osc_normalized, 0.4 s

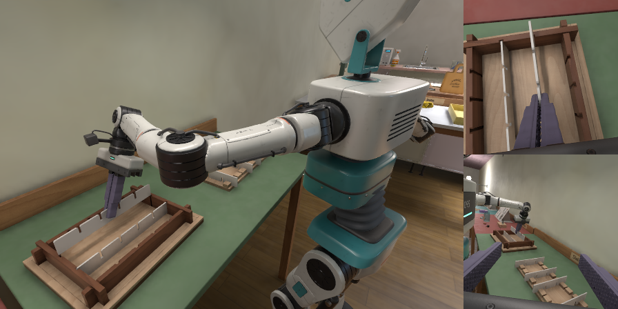R 325 -237 325, 23 97 -7, 97 -23 3, 128. L 350 652 95, -15 39 -91, 93 38 0, 3. Base. Camera -266 721 538, 70 -56 -44, -61 -79 2

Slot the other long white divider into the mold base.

[0.000, 0.000, 0.000, 0.000, 0.000, 0.000, -1.00, -0.004, -0.004, -0.053, 0.000, 0.000, 0.000, 1.00, 0.000, 0.000, 0.000]
